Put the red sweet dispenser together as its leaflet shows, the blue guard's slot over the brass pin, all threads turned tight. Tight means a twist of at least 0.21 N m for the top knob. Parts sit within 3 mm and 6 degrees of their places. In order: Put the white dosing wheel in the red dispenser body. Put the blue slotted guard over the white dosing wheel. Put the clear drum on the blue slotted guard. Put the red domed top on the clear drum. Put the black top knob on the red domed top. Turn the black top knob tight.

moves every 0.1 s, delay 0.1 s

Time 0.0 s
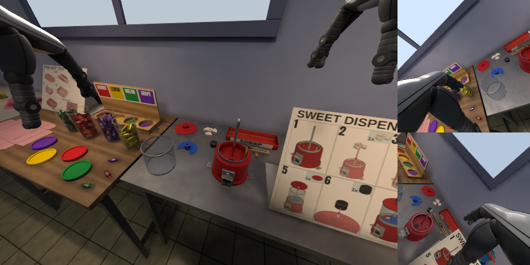C535 R563510308500600500500500600096t515488623i521606624m504606625e618502257 L449523304500600500500500400096t515512623i521394624m504394625e388508255

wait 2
R500501500 L500501500
Re502497498 Le499497498
Re503495497 Le498495497
R500500500e503493496 L500500500e498493496
Re503493496 Le498493496
Re504492496 L500501501e497491495
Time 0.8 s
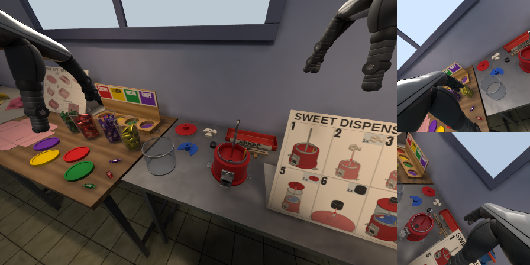C535 R563514311500600500500500600096t515488623i521606624m504606625e619503258 L449527306500600500500500400096t515512623i521394624m504394625e387509256

Re504490495 Le497490495
Re505489494 Le497489494
Re505489494 Le497488494
Re505488494 Le497487494
R500501500e504487494 L500501500e497486494
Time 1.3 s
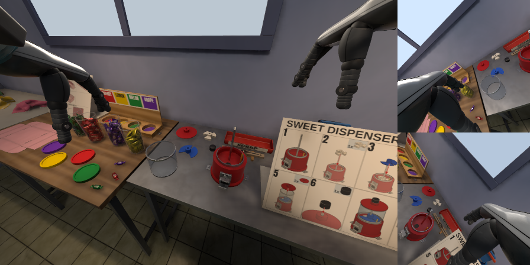C535 R563524316500600500500500600096t515488623i521606624m504606625e621507260 L449537311500600500500500400096t515512623i521394624m504394625e385512258

Re504486493 L500501500e497486494
Re504486494 Le498486494
Re504486494 Le498485494
Re503486494 Le498485494
Re503487495 Le498487495
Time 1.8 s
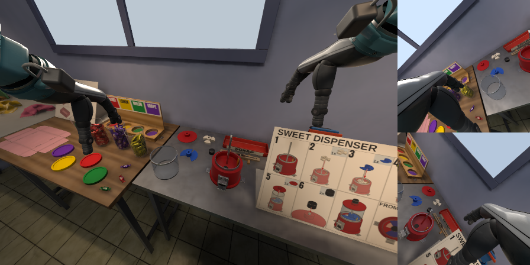C535 R563536321500600500500500600096t515488623i521606624m504606625e623512262 L449549316500600500500500400096t515512623i521394624m504394625e384517261

Re503487495 L500500500e499487496
Re503486495 Le499486496
Re502485495 Le499485496
Re502485495 Le499485496
R500499500e502487496 Le499486497
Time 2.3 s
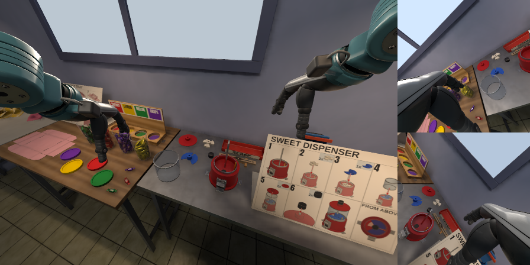C535 R563547326500600500500500600096t515488623i521606624m504606625e624515265 L449560321500600500500500400096t515512623i521394624m504394625e384520264

Re501489497 L500499500e499489497
Re501491498 Le500491498
hold
Re501495498 Le500494499
hold
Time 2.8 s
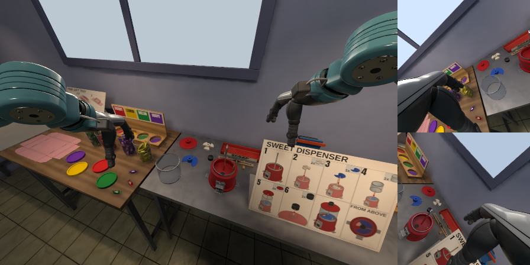C535 R563554329500600500500500600096t515488623i521606624m504606625e625519266 L449568324500600500500500400096t515512623i521394624m504394625e384523266

hold
hold
L500499500
hold
hold
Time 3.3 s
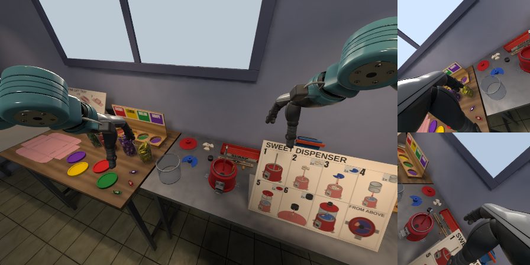C535 R563555329500600500500500600096t515488623i521606624m504606625e625519266 L449568324500600500500500400096t515512623i521394624m504394625e384524266

hold
B501501498
B503507491
B508516479
B513527465
B519536452
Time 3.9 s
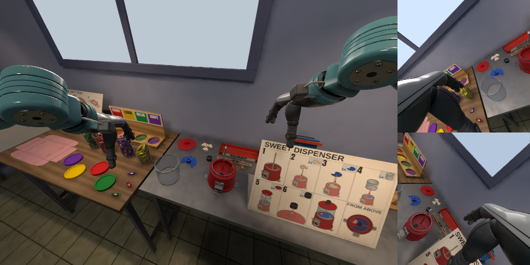C535 R563555329500600500500500600096t515488623i521606624m504606625e623519266 L449568324500600500500500400096t515512623i521394624m504394625e382524269

B523543442
B526549434
B528552429
B530554426
B530554427
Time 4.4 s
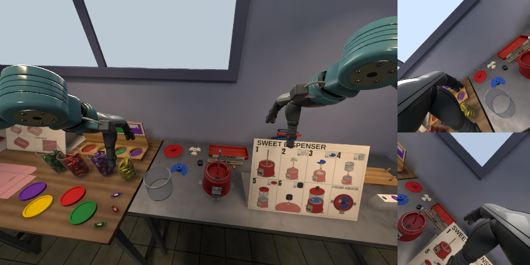C535 R563555329500600500500500600096t515488623i521606624m504606625e623519265 L449568324500600500500500400096t515512623i521394624m504394625e382524271

B529552430
B526547435
B523542442
B518535452
B513526465
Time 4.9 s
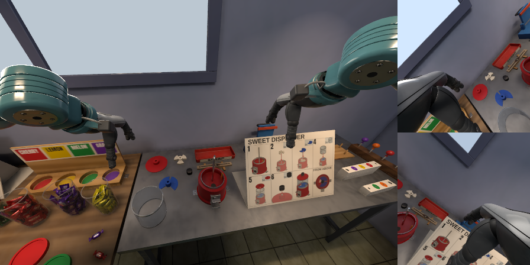C535 R563555329500600500500500600096t515488623i521606624m504606625e624519265 L449568324500600500500500400096t515512623i521394624m504394625e383524268

B508516478
B504507491
hold
hold
hold
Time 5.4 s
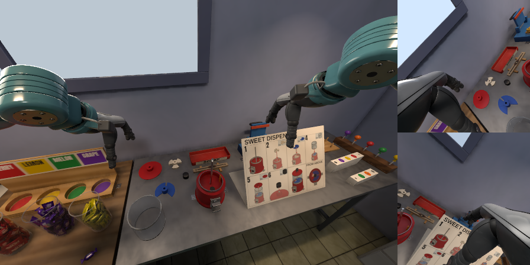C535 R563555329500600500500500600096t515488623i521606624m504606625e625519266 L449568324500600500500500400096t515512623i521394624m504394625e384524266

hold
hold
Lm500501500
Li498500500m500515500
Li496500500m500547485
Li495500500m501555465
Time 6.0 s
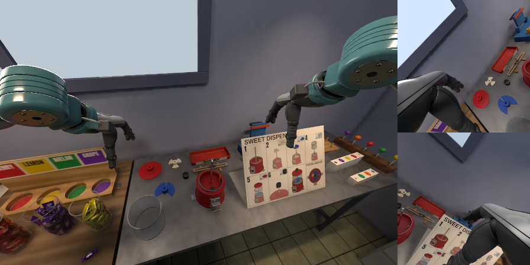C535 R563555329500600500500500600096t515488623i521606624m504606625e625519266 L449568324500600500500500400096t515512623i520394624m504404625e384524266

Lm502541453
Li498500500m502517465
Lm501505483
Lm500501494
hold
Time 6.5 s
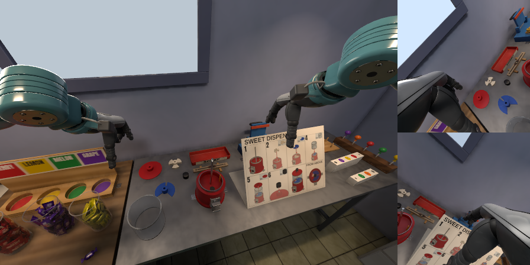C535 R563555329500600500500500600096t515488623i521606624m504606625e625519266 L449568324500600500500500400072t515512623i516395624m506456576e384524266

L501503503t500495501i500505501m500500499
L503509507500499498500t500489501i500511501
L506519515500497496500t500488501i500512501
L509529522500496495500t500487500i500513500
L512536528501495494500t500488500i500511500
